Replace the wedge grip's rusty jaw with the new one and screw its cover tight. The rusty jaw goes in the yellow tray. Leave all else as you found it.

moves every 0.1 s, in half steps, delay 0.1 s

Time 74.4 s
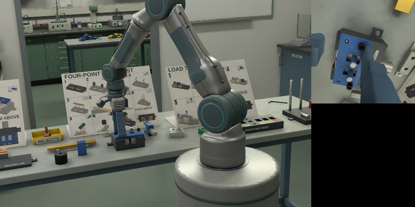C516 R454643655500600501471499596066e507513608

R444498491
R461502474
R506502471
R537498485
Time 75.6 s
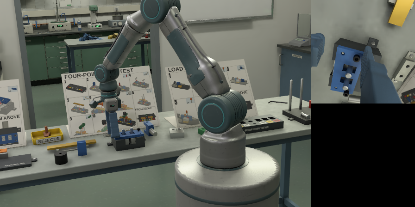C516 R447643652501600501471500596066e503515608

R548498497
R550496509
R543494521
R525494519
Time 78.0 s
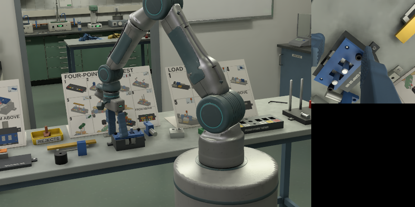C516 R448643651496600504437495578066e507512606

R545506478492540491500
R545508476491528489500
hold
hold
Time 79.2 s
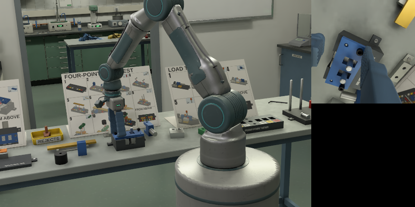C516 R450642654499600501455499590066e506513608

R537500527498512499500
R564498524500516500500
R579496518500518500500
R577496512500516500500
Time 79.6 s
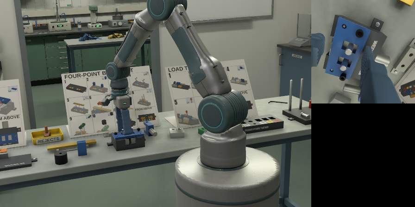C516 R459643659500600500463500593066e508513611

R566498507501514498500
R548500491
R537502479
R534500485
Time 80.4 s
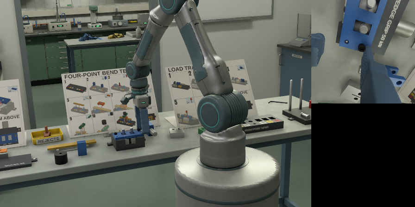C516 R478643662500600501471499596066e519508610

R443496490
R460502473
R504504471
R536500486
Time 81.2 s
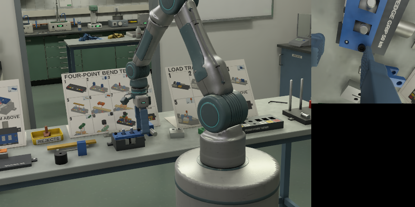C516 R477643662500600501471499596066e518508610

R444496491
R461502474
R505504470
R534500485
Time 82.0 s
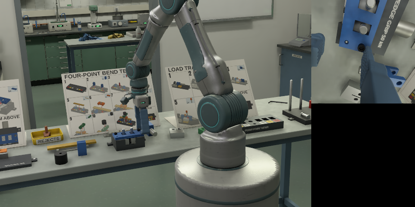C516 R477643662500600501471499596066e519508610

R445496490
R461502474
R505502473
R536500486
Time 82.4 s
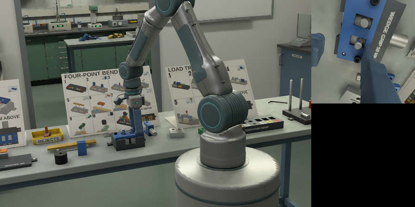C516 R470643660500600501471500596066e515510610

R549498495
R549496508
R538494517
R521494516
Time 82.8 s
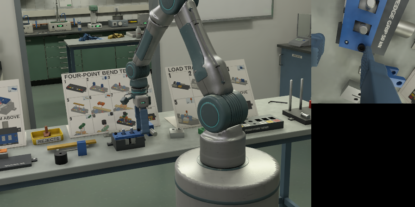C516 R477643662500600501471499596066e519508610

R506496511
hold
hold
R467496490
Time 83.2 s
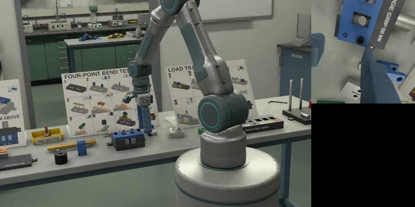C516 R479643664500600500471500596066e519509611

R438496480501500498500
R460500473
R505502473
R536500486
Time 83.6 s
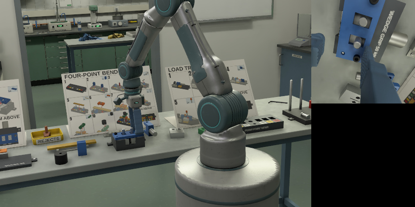C516 R471643660501600501471500596066e515510610

R548498497
R545496510
R530494518
R484492510
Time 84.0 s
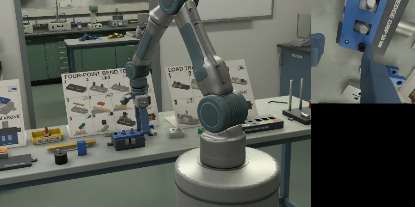C516 R478643662501600501471499596066e518509610

R446496493
R461502474
R505504470
R537500485
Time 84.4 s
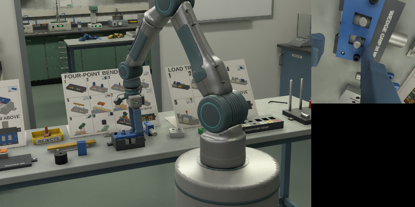C516 R471643660501600501471500596066e515510610

R548498497
R545496510
R530494518
R486494509
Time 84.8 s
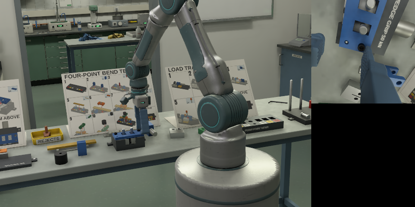C516 R477643662500600501471499596066e518509610

R446496493
R461502474
R505502470
R536500483
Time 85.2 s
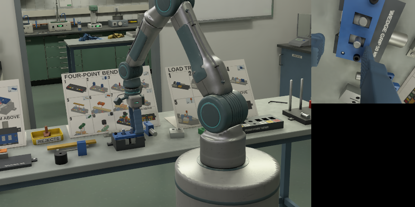C516 R471643660501600501471500596066e515510610

R548498497
R549496511
R540494521
R525496519
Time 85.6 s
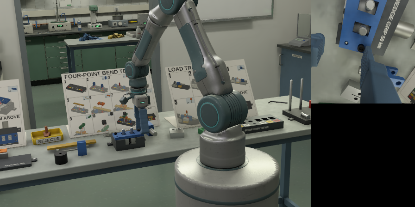C516 R477643662501600501471499596066e518509610

hold
hold
hold
R487496497502484501500
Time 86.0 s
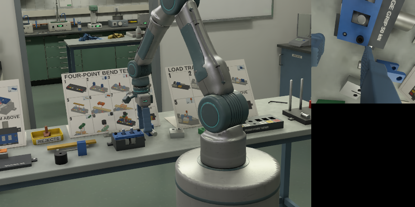C516 R479643664501600500471500596066e519509612

R471496494500468503500
R465496488499462502500
R471498485500462500500
R482498487500462500500
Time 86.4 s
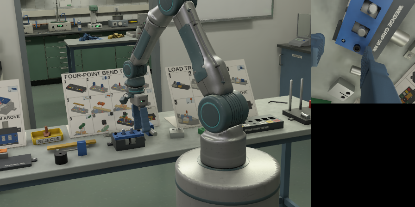C516 R473642663500600500451500587066e517510611

R494496492499462502500
R501496493500462503500
R505498491500464503500
R512500486500478500500
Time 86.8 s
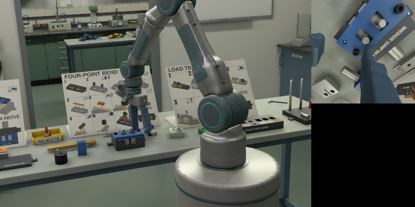C516 R471642661500600501429499570066e516510610

R520502483500492500500
R526504480
R535506475498504499500
R538506475495518496500
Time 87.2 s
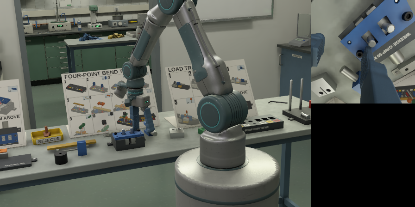C516 R473643660498600503424497565066e517508609

R538506477494532495500
R541506477492538493500
R541506477491540492500
R544508477492540491500
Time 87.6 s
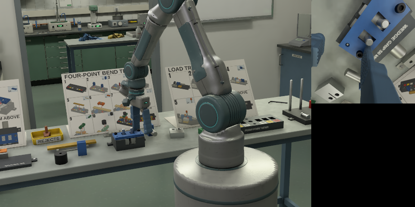C516 R473643660495600504439494579066e519507607

R546508474492538491500
R543508471491526489500
hold
R536508468
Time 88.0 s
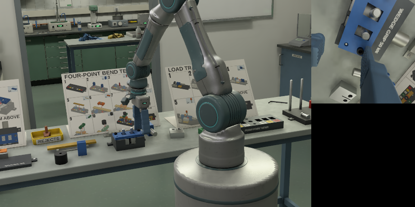C516 R474642661495600505457494590066e520507607

hold
R532506469
R521502481
R511498496
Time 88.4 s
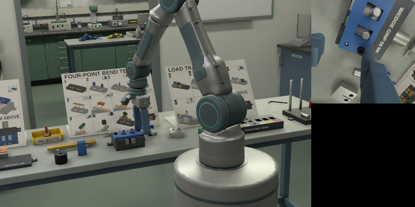C516 R474642661496600504457494590066e520507607

R505498507
R498494514
R494472516
R495448509500500500500
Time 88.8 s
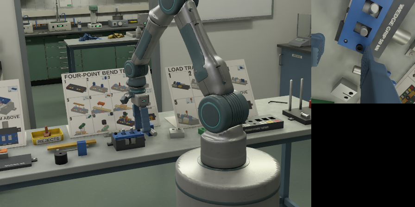C516 R475641663500600501457499590066e518509610

R499428502506494505500
R500418500513488509500
R499418502518482513500
R497424503522480517500
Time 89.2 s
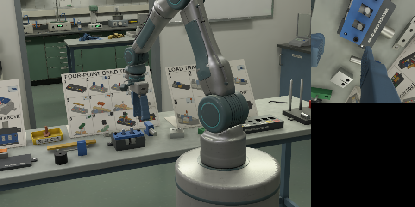C516 R474626664495600507452491587066e524504603

R499430504525478517500
R500432503525480514500
R499444502521484510500
R499458502515488507500
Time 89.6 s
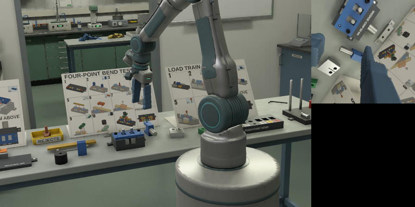C516 R473612665482596523442471576066e535499590

R500478500507492504500
hold
hold
hold
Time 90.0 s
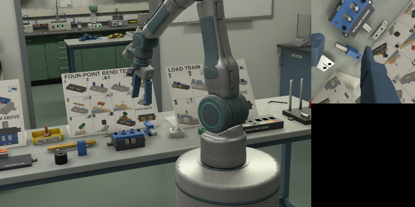C516 R473608665479594526439466572066e538497586

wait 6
R503498500502500501500
hold
hold
hold
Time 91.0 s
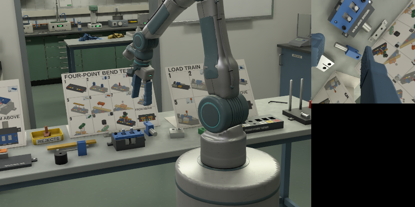C516 R473608665478594527439466571066e538497585

hold
hold
hold
hold
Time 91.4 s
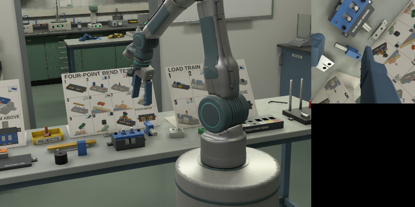C516 R473608665478594527439466571066e538497585

done
